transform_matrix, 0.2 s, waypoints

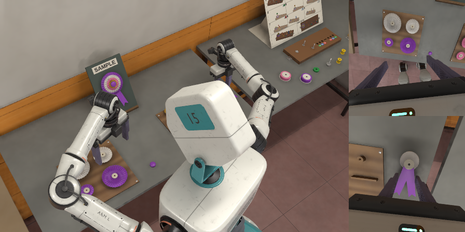R 376 -642 820, -11 4 -99, -30 -96 0, 54. L 439 31 1039, 0 0 -100, 0 -100 0, 128. Base. Camera -184 558 2251, 35 -51 -79, -79 -61 4
right matrix: 0.949 -0.296 -0.110 0.376 -0.294 -0.955 0.038 -0.642 -0.117 -0.004 -0.993 0.820; gripper: 0.054
left matrix: 1.000 0.000 0.000 0.439 0.000 -1.000 0.000 0.031 0.000 0.000 -1.000 1.039; gripper: 0.128
base: 0.000 0.000 0.000

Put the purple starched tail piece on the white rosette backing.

right matrix: 0.949 -0.296 -0.110 0.378 -0.294 -0.955 0.038 -0.645 -0.116 -0.004 -0.993 0.817; gripper: 0.046
